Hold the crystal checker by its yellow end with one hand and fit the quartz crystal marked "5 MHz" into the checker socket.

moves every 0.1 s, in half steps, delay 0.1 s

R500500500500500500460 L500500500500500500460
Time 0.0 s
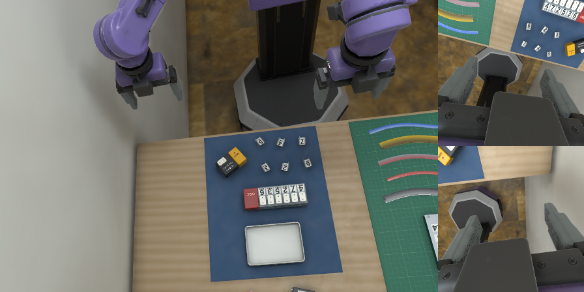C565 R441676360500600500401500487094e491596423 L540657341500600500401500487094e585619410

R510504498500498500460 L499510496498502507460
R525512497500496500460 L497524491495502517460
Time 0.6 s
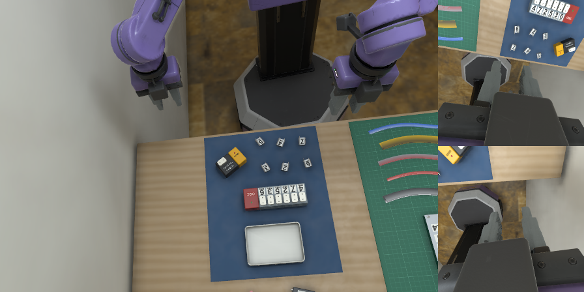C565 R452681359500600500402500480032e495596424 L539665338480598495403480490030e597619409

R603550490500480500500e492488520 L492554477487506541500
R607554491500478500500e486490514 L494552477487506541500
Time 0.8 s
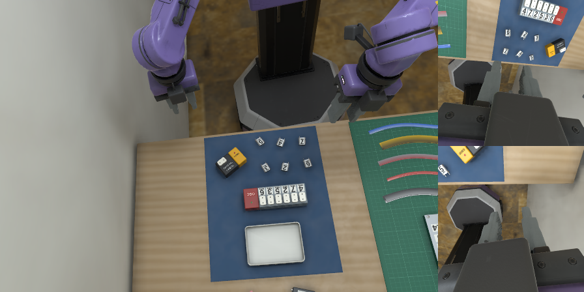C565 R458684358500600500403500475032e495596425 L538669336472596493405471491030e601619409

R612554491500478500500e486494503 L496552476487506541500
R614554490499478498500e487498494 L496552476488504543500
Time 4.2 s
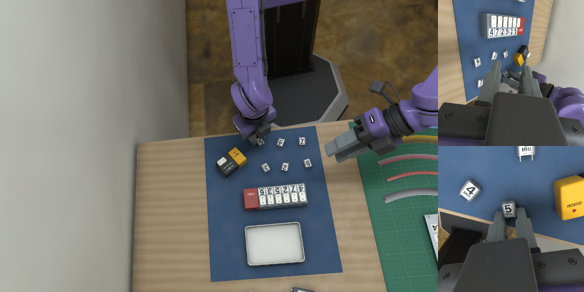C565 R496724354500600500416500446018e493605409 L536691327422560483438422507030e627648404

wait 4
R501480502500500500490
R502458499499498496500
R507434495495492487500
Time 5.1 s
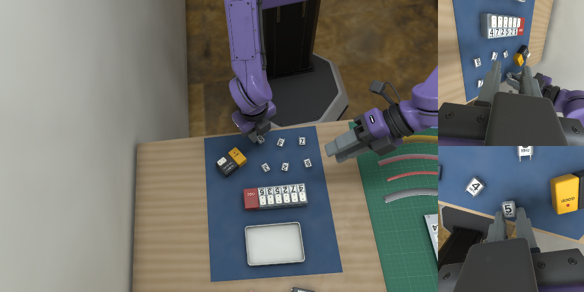C565 R496716354505600498417503444018e487600414 L536691327422560483438422507030e627648404

R539438460489480459500
R550460444489478459500
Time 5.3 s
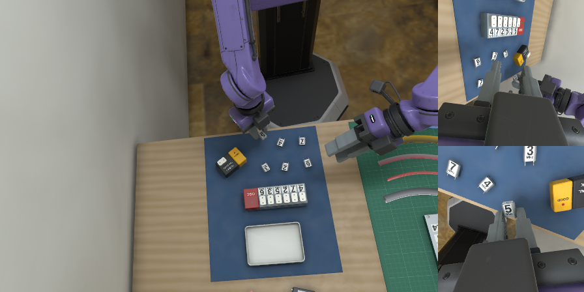C565 R499710352516599495421510439018e478598415 L536691327422560483438422507030e627648404

R557478434489478459500e420532457 L499502498
R560494431487478460500e430548443 L486512497
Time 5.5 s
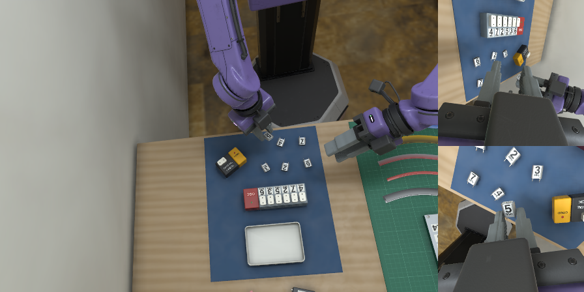C565 R502706348526596494426516435018e474599413 L536691327422560483438422507030e627648404

R561500429487480458500e433558439 L470522494
R556502433487482460500 L457532492
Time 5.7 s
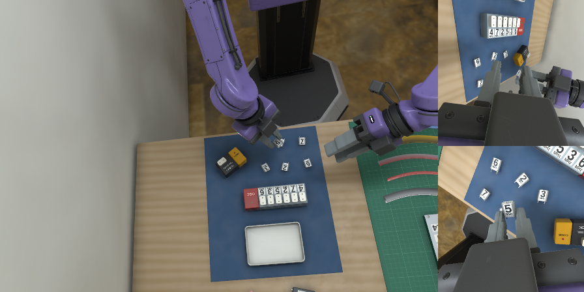C565 R509706340540591493435523428018e465605406 L535692326422560483438422507030e625648403

R548502440489484464500 L453536489
R540502451490486472500 L458532490
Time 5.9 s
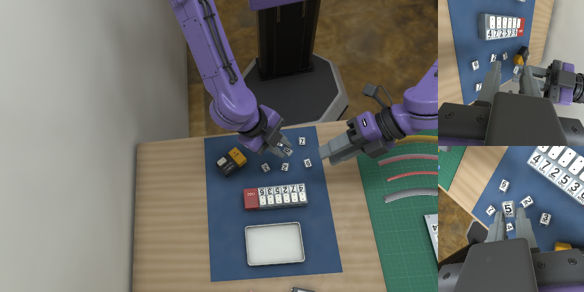C565 R514706334552585493442529424018e460611401 L531695326422560483438422507030e622650402

R531502463492490479500 L468526493
R520500480496494489500 L482514496
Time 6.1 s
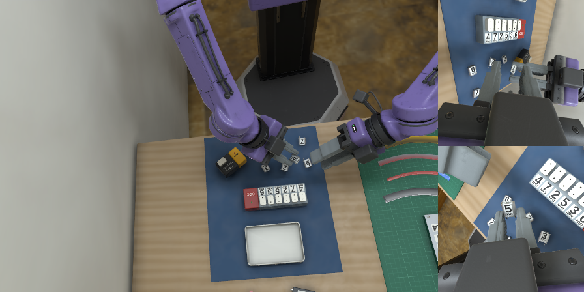C565 R516706331558581493447531421018e458614399 L528697325422560483438422507030e620651401

R510500492 L492506501
hold
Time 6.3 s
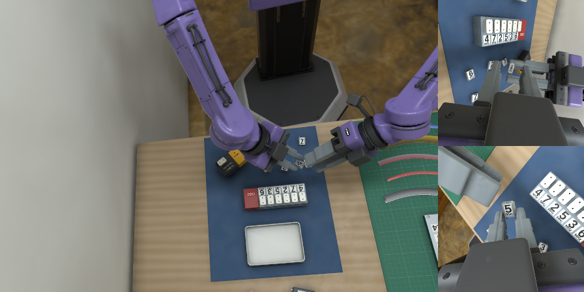C565 R519706328561579493450532419018e457617397 L526699324422560483438422507030e618652400

hold
hold
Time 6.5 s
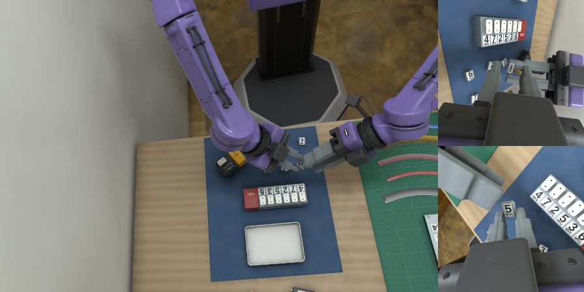C565 R519706328562578493450532419018e457617397 L525699324422560483438422507030e618652400

L488508496494504507488
L476516494487510511500
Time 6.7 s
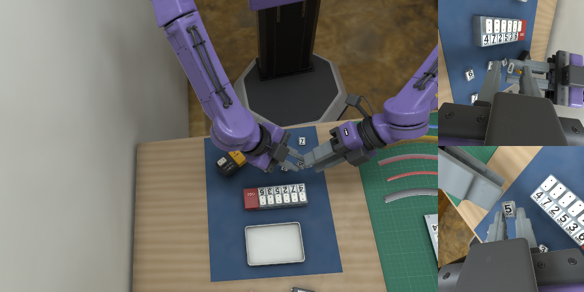C565 R519706328562578493450532419018e457617397 L525699324422560483438422507030e618652400

L470520494484512514500
L475516494485510512500
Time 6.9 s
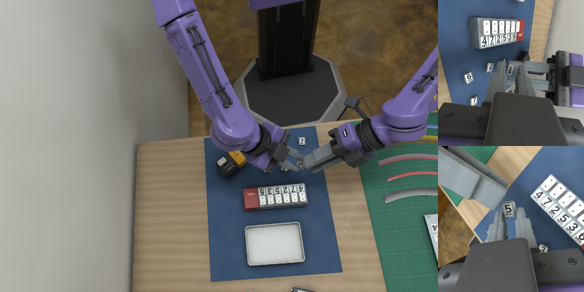C565 R519706328562578493450532419018e457617397 L524701324420557483440420511018e617655400

L484508497490506508500
L493502498
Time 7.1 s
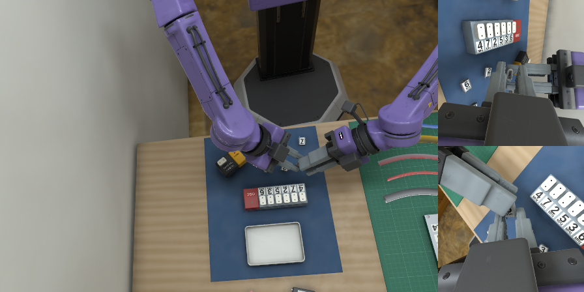C565 R519706328562578493450532419018e457617397 L521702323417553483445419518018e615660399

hold
R500500500 L500500500501500502482
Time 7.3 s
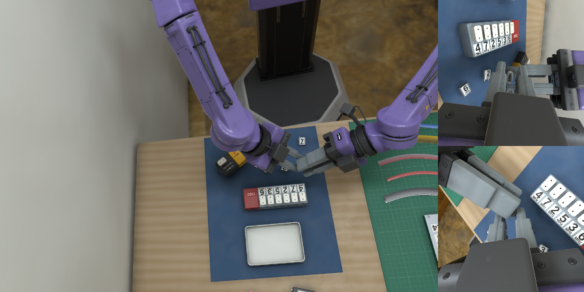C565 R519706328562578493450532419018e457617397 L520703323416552483446418520018e615660399

hold
L500500500500500500500
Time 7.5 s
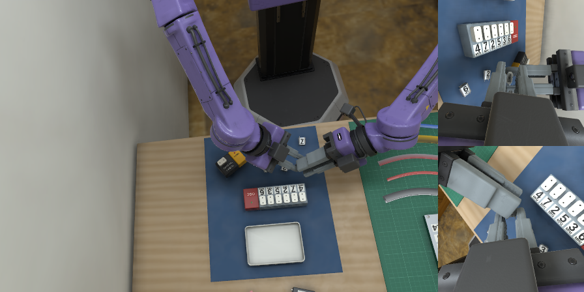C565 R519706328562578493450532419018e457617397 L520703323416552483446418520012e615660399

hold
hold
hold
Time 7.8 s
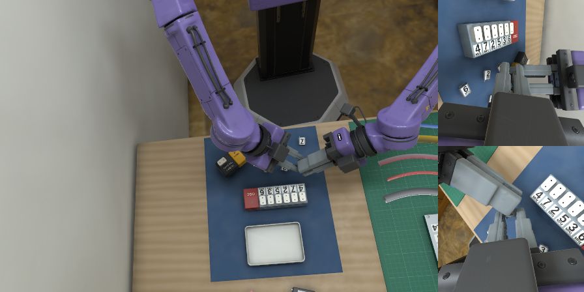C565 R519706328562578493450532419018e457617397 L520703323416552483446418520007e615660399

R500500500500500500540
R500500500500500500540
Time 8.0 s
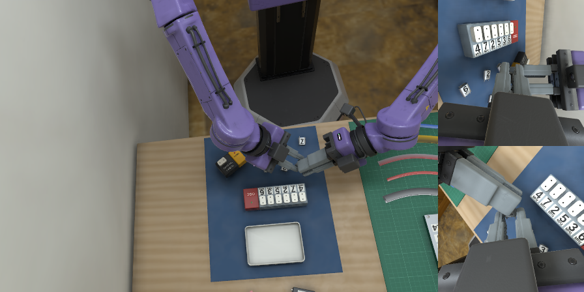C565 R519706328562578493450532419035e457617397 L520703323416552483446418520007e615660399

R500500500500500500527
hold
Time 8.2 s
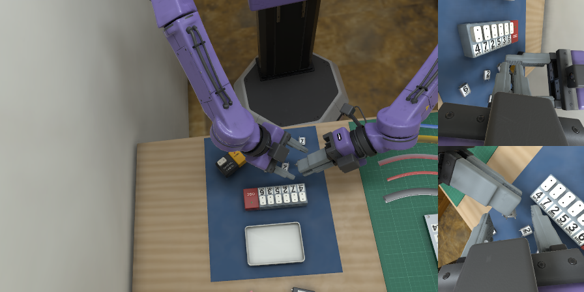C565 R519706328562578493450532419058e457617397 L520703323416552483446418520007e615660399

hold
hold
Re489506500
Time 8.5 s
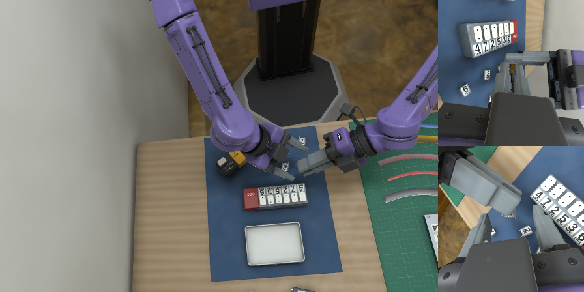C565 R519706328562578493450532419062e457617397 L520703323416552483446418520007e615660399

R501500502e467518497
Re447532496
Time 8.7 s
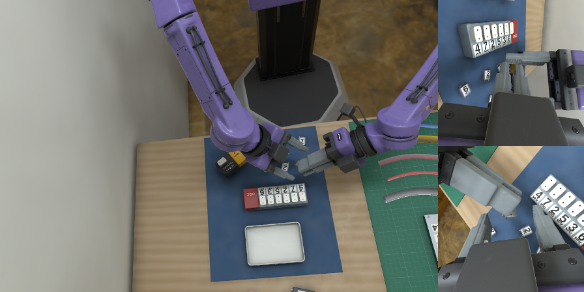C565 R519706328562578493450532419062e455618397 L520703323416552483446418520007e615660399

Re441540496
Re443546495
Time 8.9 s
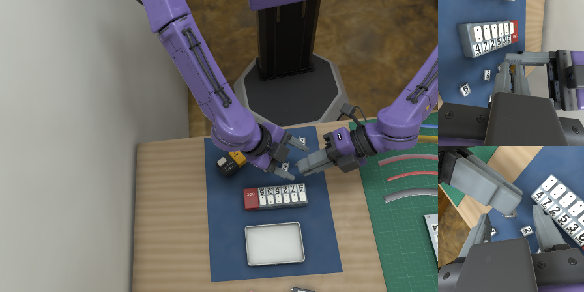C565 R519706328562578493451532419062e452620396 L520703323416552483446418520007e615660399

Re445550497
Re448552498
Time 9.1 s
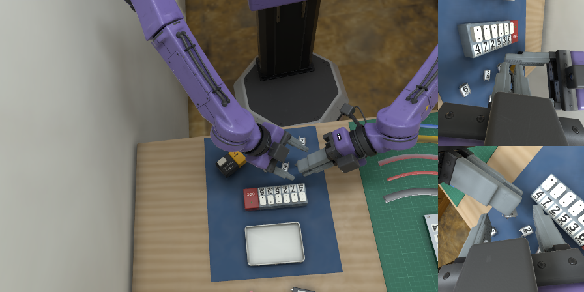C565 R519706328562578493451532419062e447624396 L520703323416552483446418520007e615660399

Re452554498
Re456558497
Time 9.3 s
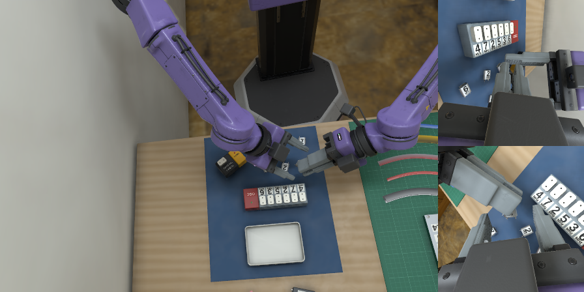C565 R519706328562578493450532419062e443628396 L520703323416552483446418520007e615660399

R489500506500502500500e459546504
R473498514500504500500e459528515
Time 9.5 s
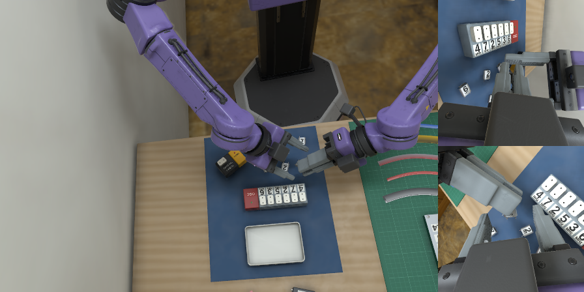C565 R519706328562578493450532419062e439633396 L520703323416552483446418520007e615660399

R465498519503514503500e465498526
R464498518506526504500e476478528
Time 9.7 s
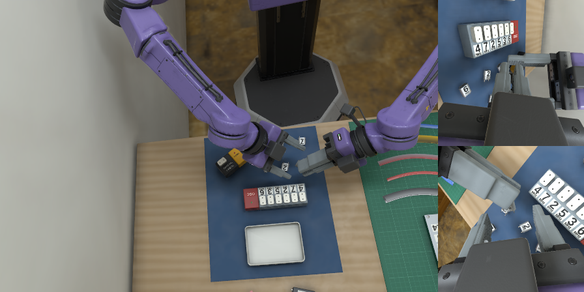C565 R516706330562578492449532420062e435636397 L520703323416552483446418520007e615660399

R471502513509538507500 L509492501498502501500
R473504508510544509500 L524484502494506500500
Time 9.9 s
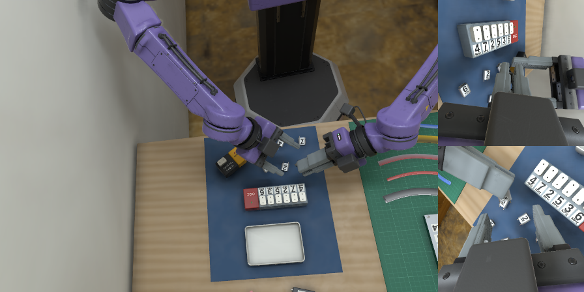C565 R513706331559579488442532426062e432635399 L520703323416552483446418520007e615660399

R474504505510546511500 L537476501487512500500
R472504506510544511500 L537476503478522499500e522516509
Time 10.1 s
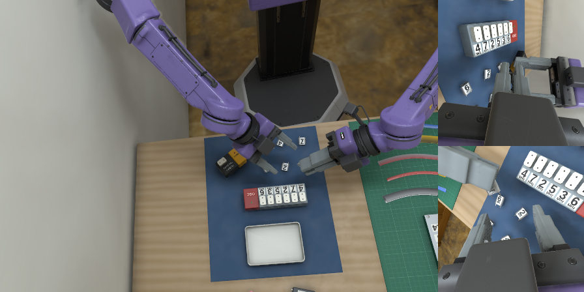C565 R511706332555582483431533436062e432631402 L522701323416551484446419523007e616660399

R473504508509544512500 L534480507472530500500e514522503
R472504506509544512500 L532486507468534501500
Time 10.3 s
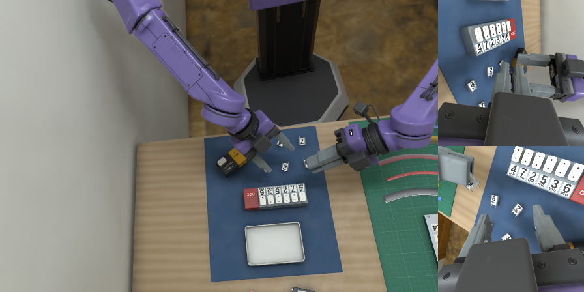C565 R508707333548584477420532450062e435623404 L526698324414550487449422535007e619662400

R472504506508544510500 L533488509468534501500
R472504506510544509500 L535492513468532501500
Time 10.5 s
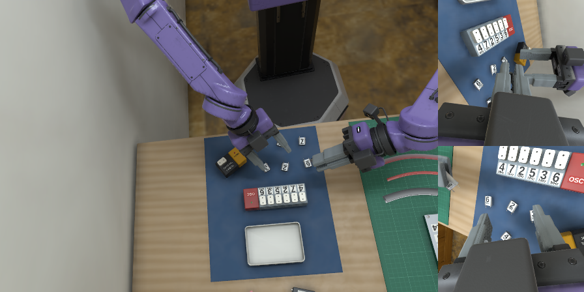C565 R506707333543586474414531459062e437620405 L529698324413549491452424545007e620663401

R471504508510544511500 L533494515468532499500
R470504507510546511500 L533500515468534499500
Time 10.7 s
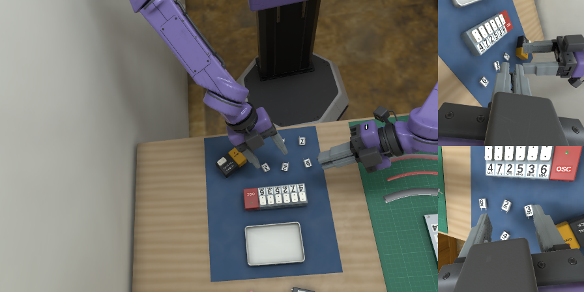C565 R503708334536589470408529475062e443613408 L532697326412548495459431560007e622665401

R471504508510546511500 L532502518468534499500
R470504507510546509500 L534504517468534501500
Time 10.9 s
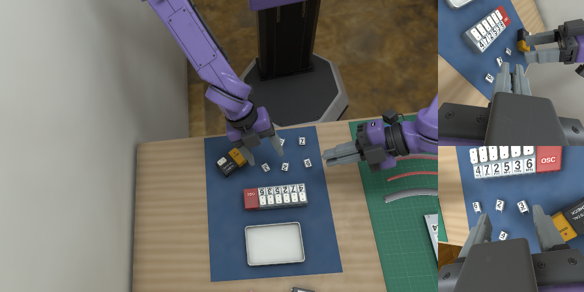C565 R500708334528591468404527490062e449608409 L535697327412548500466438570007e622666402

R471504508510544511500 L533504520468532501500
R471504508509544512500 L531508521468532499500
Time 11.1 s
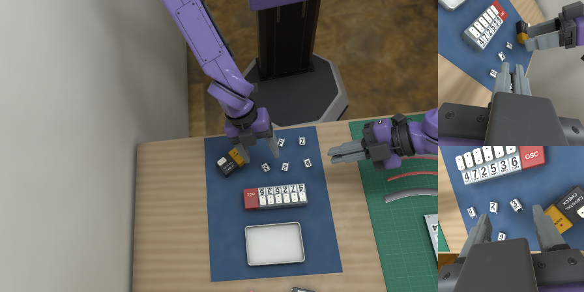C565 R497709335521592468403524504062e456604410 L538697329412548504474445579007e623667402

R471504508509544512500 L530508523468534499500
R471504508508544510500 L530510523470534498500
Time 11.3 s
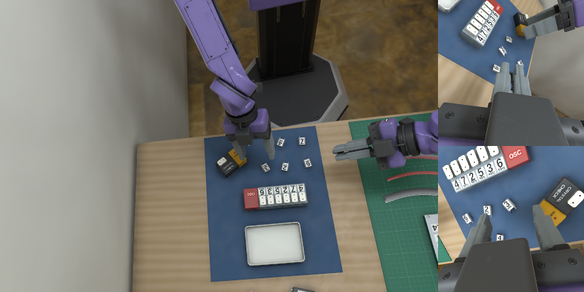C565 R495709335515593468403521515062e459603411 L540698330413548507479451585007e624667402

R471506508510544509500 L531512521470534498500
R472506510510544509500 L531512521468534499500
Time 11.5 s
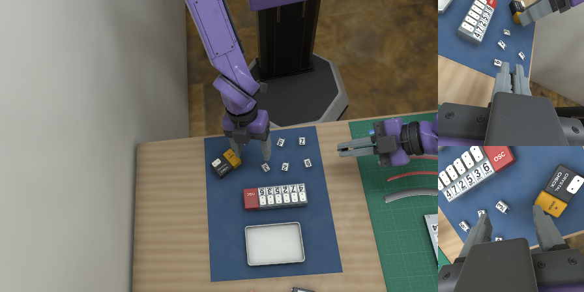C565 R493709336508595469406518528062e465601412 L543699332414550511489460591007e625668403

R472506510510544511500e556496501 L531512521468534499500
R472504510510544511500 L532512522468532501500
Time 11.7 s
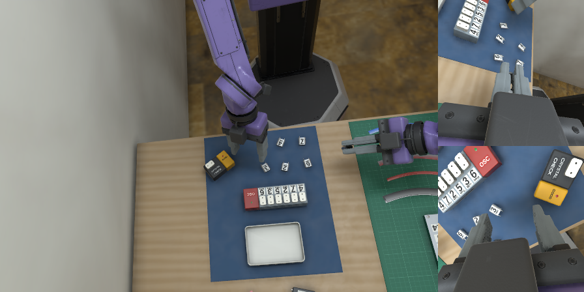C565 R490710337502596471410514542062e471600412 L546700334415551515498470595007e625668403

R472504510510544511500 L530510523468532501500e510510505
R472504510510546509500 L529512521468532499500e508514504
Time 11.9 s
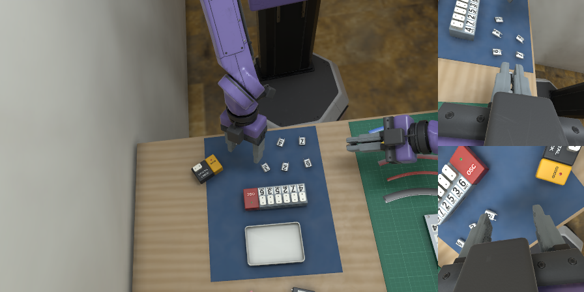C565 R488710338495596474416510554062e475600412 L549701336417552518508479597007e626669403

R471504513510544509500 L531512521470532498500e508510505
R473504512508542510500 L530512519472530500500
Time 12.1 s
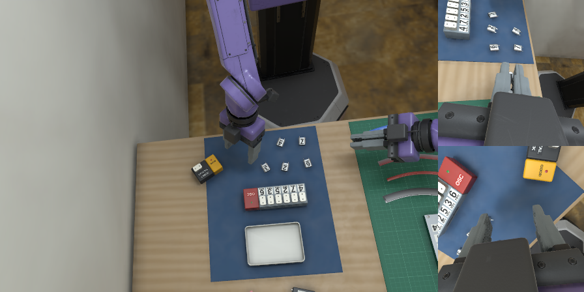C565 R485711339487597480427505568062e482601412 L552702338419555522520491598007e628671404

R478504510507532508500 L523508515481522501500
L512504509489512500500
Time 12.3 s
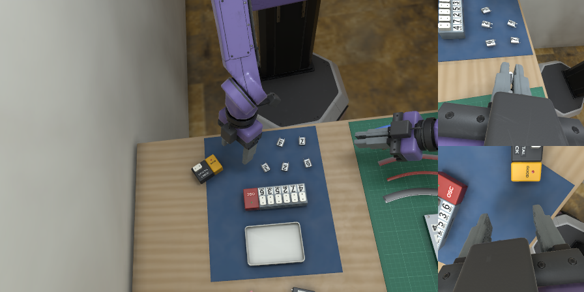C565 R482711340482597484435501576062e485601411 L555703340421557524528499596007e628671405

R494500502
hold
